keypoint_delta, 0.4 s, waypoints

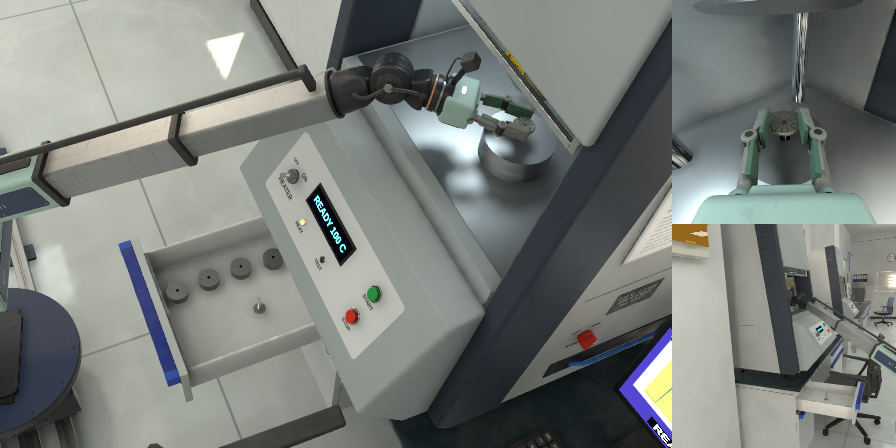R 367 981 921, 96 13 -26, -26 0 -97, 36. Base. Camera 1712, 5 81 58, 100 -6 0

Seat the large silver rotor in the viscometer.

R500512500498500491503500509 B500500500
